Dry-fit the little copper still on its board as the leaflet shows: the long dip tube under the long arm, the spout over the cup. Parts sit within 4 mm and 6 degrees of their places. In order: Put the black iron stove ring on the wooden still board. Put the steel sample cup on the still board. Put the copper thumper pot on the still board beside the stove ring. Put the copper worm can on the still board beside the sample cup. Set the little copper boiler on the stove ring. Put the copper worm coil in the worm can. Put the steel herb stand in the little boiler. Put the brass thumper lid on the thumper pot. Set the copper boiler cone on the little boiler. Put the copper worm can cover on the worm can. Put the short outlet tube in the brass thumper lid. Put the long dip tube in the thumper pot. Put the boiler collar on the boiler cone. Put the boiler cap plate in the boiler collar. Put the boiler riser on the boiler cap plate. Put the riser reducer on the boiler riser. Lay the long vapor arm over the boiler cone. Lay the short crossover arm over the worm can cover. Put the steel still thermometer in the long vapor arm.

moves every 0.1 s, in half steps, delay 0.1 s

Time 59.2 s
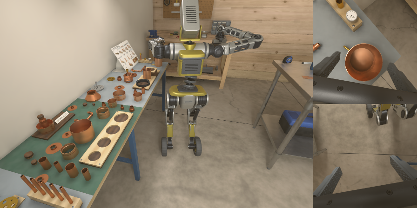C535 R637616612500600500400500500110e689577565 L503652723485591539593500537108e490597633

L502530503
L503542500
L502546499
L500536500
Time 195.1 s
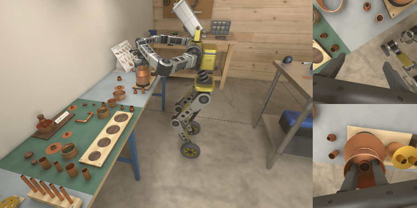C535 R465635589500600500491500600031e515586641 L473625524500600500588499548086e509588464

hold
hold
R500488500
R500478500
R500476500
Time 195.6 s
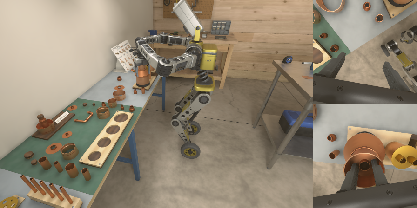C535 R465633589500600500491500600031e515586641 L473625524500600500588499548086e509587464

R500478500
R500478500
R500478500
R501480502
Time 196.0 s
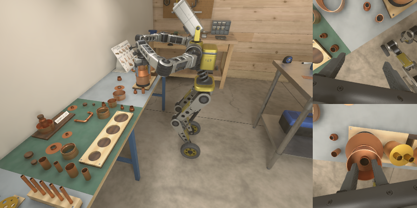C535 R465627589500600500491500600031e515582640 L473625524500600500588499548086e509587464

R502482503 L500504503
R506484508 L498526520
R510486515 L494550541500500500484
R517486528 L491570556
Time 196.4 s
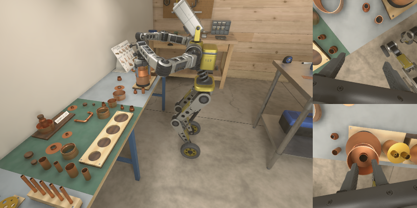C535 R466624590500600500491500600031e515581641 L473629527500600500587499548086e509588465

R524482540 L487580564500498500470
R536482561 L487586567
R548484579 L488586566501498502496
R554492590 L489586563501498502500
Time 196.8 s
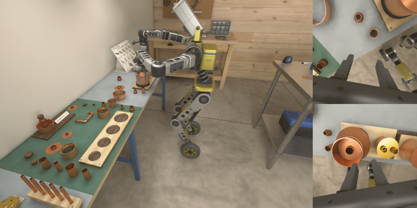C535 R472620601500600500491500600031e519580652 L470647541501600500587499549047e501594474

R554500593 L491582556
R552508594 L492568542498498501500
R552512594 L494548525
R554514593 L497524512
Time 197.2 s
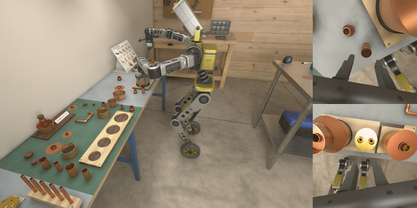C535 R485621624499600500491500600031e534582676 L468664552500600499586500551047e495603486

R552516591 L500508503
R551516593502498499500
R551516593
R550516588
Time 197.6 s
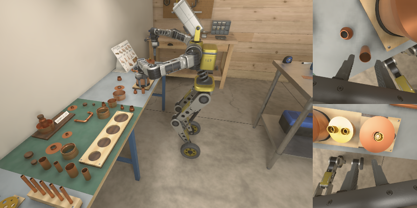C535 R497625645500600500490500600031e551586690 L468665553500600499586500551047e495603486

R548514582
R540510566
R528506544
R513502523
